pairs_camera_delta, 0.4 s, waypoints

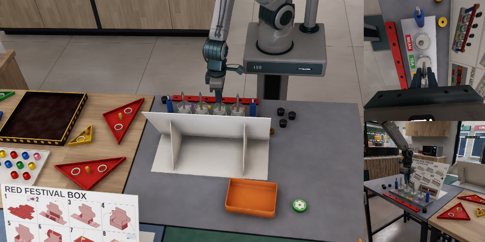R 143 -90 1637, 11 71 69, -18 70 -69, 14. Base. Camera 1202, -10 -71 -69

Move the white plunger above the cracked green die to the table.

position x=-1 y=-4 z=-4 rotation rx=-0.1 ry=+0.0 rz=+0.0 grip=-14
